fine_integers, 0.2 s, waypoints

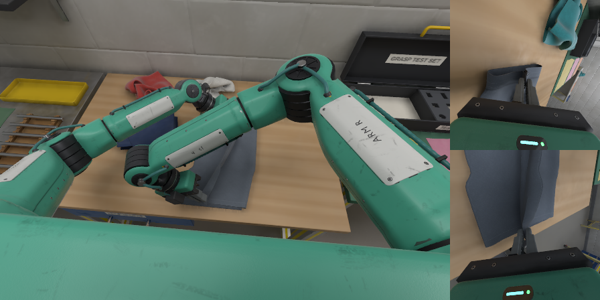R 333 95 846, 0 -55 -84, 0 -84 55, 6. L 622 14 835, 0 -73 -68, -1 -68 73, 5. Base. Head 5 57. Camera 125 8 1433, 54 5 -84, 9 -100 0
33258,9492,84585,25643,-46,22,590,62209,1413,83521,23230,-70,30,501,0,0,0,865,9956

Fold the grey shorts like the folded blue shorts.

33168,11036,83147,25436,-39,37,726,62277,2137,82940,22825,-105,60,0,1,6,3,855,9954
